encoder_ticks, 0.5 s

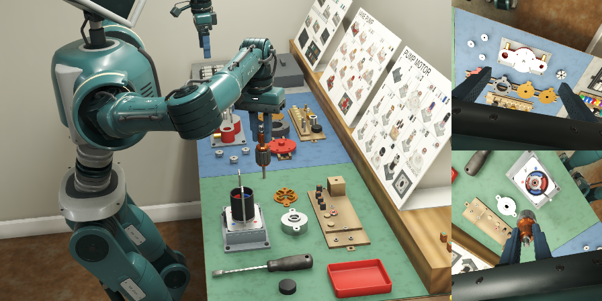R joints 117 57 -102 118 108 -92 5, 387 -227 246, 1 0 -100, -82 57 -1, 19. L joints 0 116 18 120 -59 91 -146, 327 349 303, 0 0 -100, 0 100 0, 110. Torso joints 428. Base. Camera 153 -1460 845, 10 89 -45, 98 -15 -8
3382,2692,885,3387,3272,999,2102,19,2046,3373,2250,3411,1381,3081,390,110,428,0,0,2048

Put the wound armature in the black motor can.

3400,2812,905,3532,3285,968,2138,14,2047,3372,2250,3412,1380,3081,390,110,428,0,0,2048
